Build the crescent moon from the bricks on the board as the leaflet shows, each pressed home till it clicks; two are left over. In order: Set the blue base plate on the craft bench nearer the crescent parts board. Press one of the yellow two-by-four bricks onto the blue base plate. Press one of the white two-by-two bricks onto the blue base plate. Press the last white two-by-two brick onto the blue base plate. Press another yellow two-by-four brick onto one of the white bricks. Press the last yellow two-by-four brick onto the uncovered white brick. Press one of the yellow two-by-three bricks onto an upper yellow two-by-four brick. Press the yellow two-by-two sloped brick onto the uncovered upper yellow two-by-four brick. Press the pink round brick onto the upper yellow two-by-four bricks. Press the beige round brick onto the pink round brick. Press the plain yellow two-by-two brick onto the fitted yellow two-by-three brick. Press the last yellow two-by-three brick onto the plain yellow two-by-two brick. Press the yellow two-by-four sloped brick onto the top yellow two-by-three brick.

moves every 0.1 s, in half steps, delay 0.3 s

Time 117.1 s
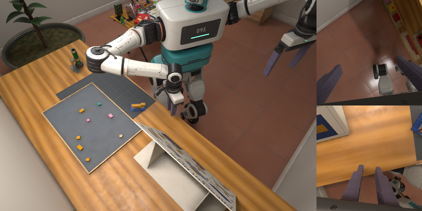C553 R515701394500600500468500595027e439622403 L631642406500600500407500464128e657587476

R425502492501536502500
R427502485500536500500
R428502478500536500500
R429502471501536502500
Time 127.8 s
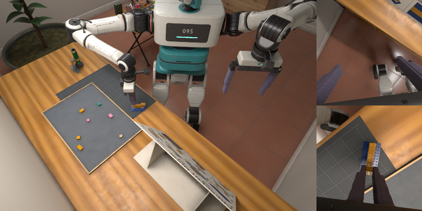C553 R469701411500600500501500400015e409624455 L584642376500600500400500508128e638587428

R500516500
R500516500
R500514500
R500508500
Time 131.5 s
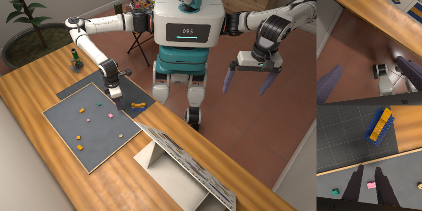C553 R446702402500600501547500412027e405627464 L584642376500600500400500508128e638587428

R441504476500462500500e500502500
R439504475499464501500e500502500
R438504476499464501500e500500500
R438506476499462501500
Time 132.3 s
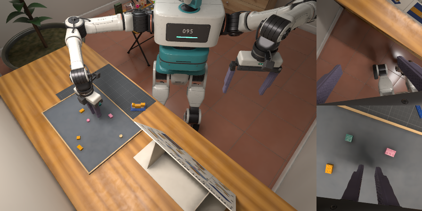C553 R420704392500600500585500447027e405627464 L584641376500600500400500508128e638587428

R487508494499490501500
hold
hold
hold
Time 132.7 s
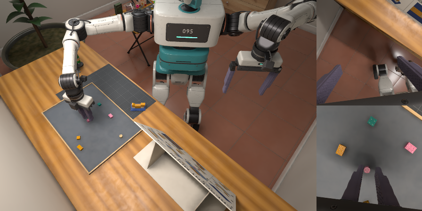C553 R412707389500600500593500464027e406628462 L584642376500600500400500508128e638587428

R499504501
R497510500
R497514500
R497516500
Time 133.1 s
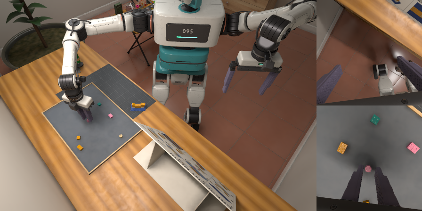C553 R412707388500600500593500464027e406628463 L584642376500600500400500508128e638587428

R499514501
R500512500
hold
hold
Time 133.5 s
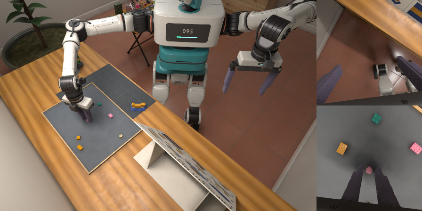C553 R411710389500600500593500464027e406629462 L584642376500600500400500508128e638587428

R500500500500500500473
hold
hold
hold
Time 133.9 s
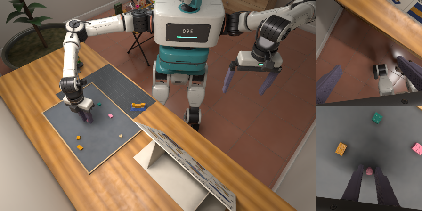C553 R411711389500600500593500464027e406629462 L584642376500600500400500508128e638587428

hold
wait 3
R503486500500496500500
R506472503500492500500
R517470508500482500500
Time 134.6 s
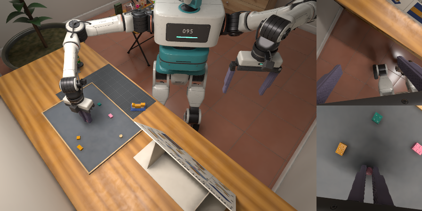C553 R411711389500600500594500465014e406629462 L584642376500600500400500508128e638587428

R530474511500470500500
R539482514500462500500
R542488513501462499500
R543492515501464499500
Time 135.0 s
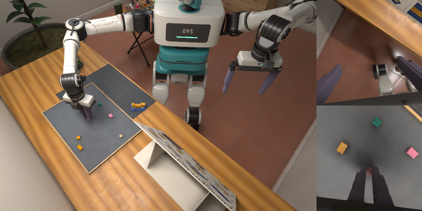C553 R415705390500600500598500478014e405628464 L584642376500600500400500508128e638587428

R543494515500462500500
R543494515500462500500
R543496515501464499500
R545498516501464499500e501492499
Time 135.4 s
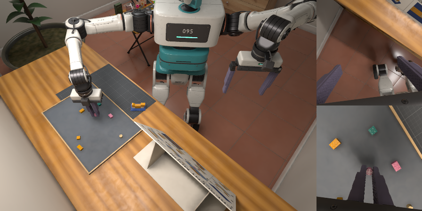C553 R425703393500600500600500507014e405628466 L584642376500600500400500508128e638587428

R545498516501462499500
R543496515500462500500
R543498515500464500500
R545498516501464499500
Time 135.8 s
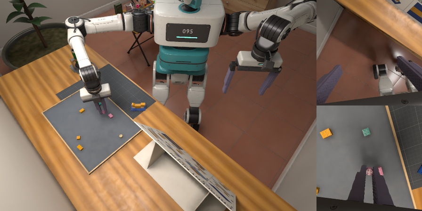C553 R435702397500600500592500539014e405626465 L584642376500600500400500508128e637587428

R545498516501464499500
R543498515500462500500
R543498515500462500500
R545496516501464499500
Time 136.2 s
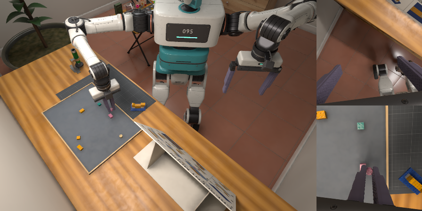C553 R445702401500600500578500563014e405626464 L584642376500600500400500508128e638587428

R545496516501464499500
R543498515500462500500
R543498515500462500500e505488486
R543498515501464499500
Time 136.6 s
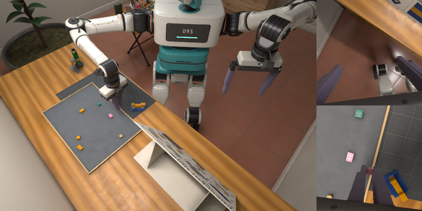C553 R454701404500600500560500580014e406626461 L584642376500600500400500508128e638587428

R543498515501464499500
R545500516499462499500
R545502516499464499500
R543506515501464499500
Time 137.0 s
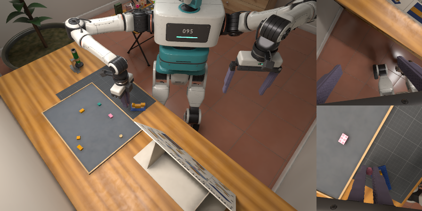C553 R463701407500600501534500594014e408624457 L584642376500600500400500508128e638587428

R539510514501466499500
R526514510500474500500
R514516505500484500500
R504518501500492500500
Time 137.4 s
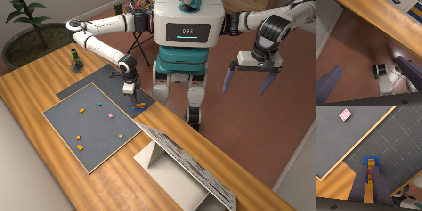C553 R473702411500600500505500600014e411624452 L584642376500600500400500508128e638587428

R500518500
R500512500
hold
hold
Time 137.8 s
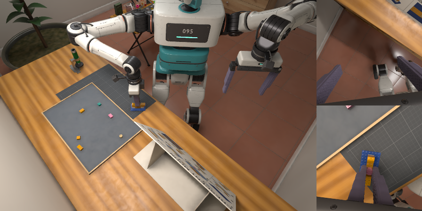C553 R474706411500600500499500600014e411626450 L584642376500600500400500508128e638587428

hold
R500504500
R500508500
R500510500
R500514500
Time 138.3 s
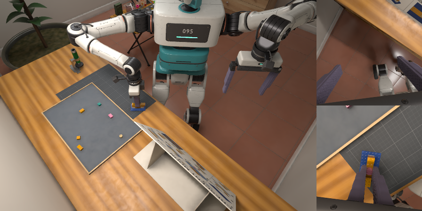C553 R474707411500600500499500600014e411626450 L584642376500600500400500508128e638587428

R500518500
R500518500
R500520500
hold
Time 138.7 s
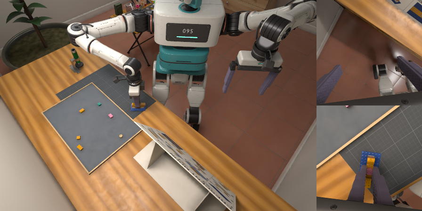C553 R474707411500600500499500600015e412626450 L584641376500600500400500508128e638587428

hold
R500512500
R500506500
R500504500
R500500500500500500513
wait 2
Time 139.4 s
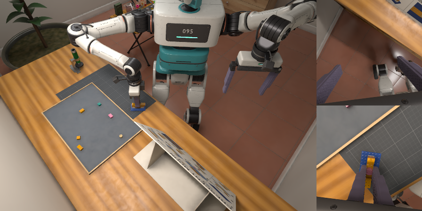C553 R474707411500600500499500600015e412626450 L584642376500600500400500508128e638587428

hold
hold
hold
hold
hold
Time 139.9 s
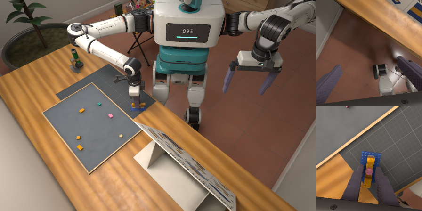C553 R474707411500600500499500600028e412626450 L584642376500600500400500508128e638587428

R500486497
R497472489500498500500
R482474460500490500500e504484496
R469484427500484500500e512484484
R461494406500480500500e516496474
R459500399500478500500e521506465
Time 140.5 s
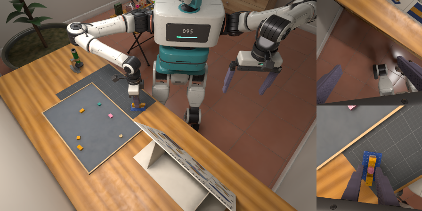C553 R472702405500600500494500600028e412624450 L584642376500600500400500508128e638587428

R459506399500478500500e526506459
R459510399499478501500e532506456
R461512403497480500500e533508457
R463514413497482500500e533510460
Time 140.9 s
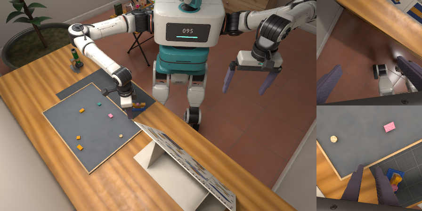C553 R464702386500600501480499598028e417624442 L584641376500600500400500508128e638586427

R473518438499486501500
R485520465499490501500
R495512485
hold
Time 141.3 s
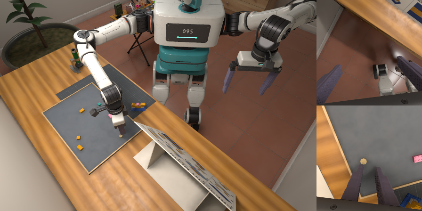C553 R457706367500600501466499594028e424626433 L584642376500600500400500508128e638587428

hold
hold
R499508499500498500500
R499516499
